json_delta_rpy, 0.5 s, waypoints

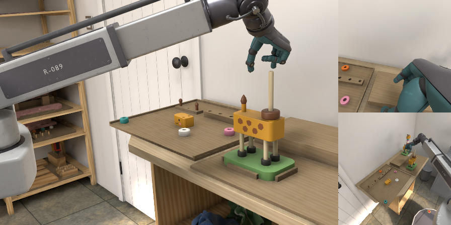R 740 -157 261, 0 44 -90, 100 -1 -1, 32, tips 15 12 122, 15 83 123, 6 36 86, -8 31 78, -18 33 70. Base. Camera 102 -1016 447, 37 89 -27, 91 -40 -6

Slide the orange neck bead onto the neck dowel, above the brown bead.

{"arm": {"position": {"x": 79.4, "y": 169.4, "z": -82.4}, "rotation": {"roll": -0.7, "pitch": -0.6, "yaw": -17.1}, "thumb": {"thumb_x": 0.1, "thumb_y": 0.1, "thumb_z": 0.0}, "index": {"index_x": -0.2, "index_y": -0.7, "index_z": 0.2}, "middle": {"middle_x": -0.1, "middle_y": 0.1, "middle_z": 0.2}, "ring": {"ring_x": 0.0, "ring_y": 0.0, "ring_z": -0.2}, "little": {"little_x": 0.1, "little_y": 0.3, "little_z": 0.9}}, "base": {"forward": -0.1, "left": -0.1, "turn_left": 0.0}}
